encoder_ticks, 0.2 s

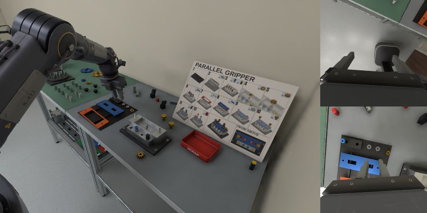R joints -14 57 -4 60 -24 53 22, 670 -98 91, 27 1 -96, 2 -100 0, 28. L joints -1 12 -3 94 -20 74 3, 434 297 230, 0 0 -100, 0 -100 0, 110. Torso joints 527. Base. Camera 93 -574 494, 78 33 -53, 41 -91 4
1886,2699,2008,2732,1775,2656,2296,28,2038,2187,2012,3112,1818,2894,2085,110,527,0,0,2048

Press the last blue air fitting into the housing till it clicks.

1860,2790,2019,2615,1765,2642,2275,28,2038,2187,2012,3112,1819,2894,2085,110,527,0,0,2048
